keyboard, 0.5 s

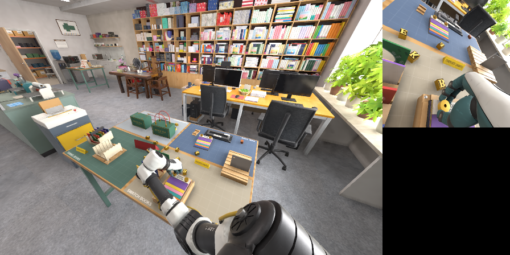R -98 636 492, 0 100 0, 77 0 64, 15, tips 15 31 125, 24 60 126, 6 62 125, -10 42 56, -22 42 51. Base. Head -46 32. Camera 712, 0 54 84, 100 0 0

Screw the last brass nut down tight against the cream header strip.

> s1 x15 thumb 1 -2 0 middle 0 2 1
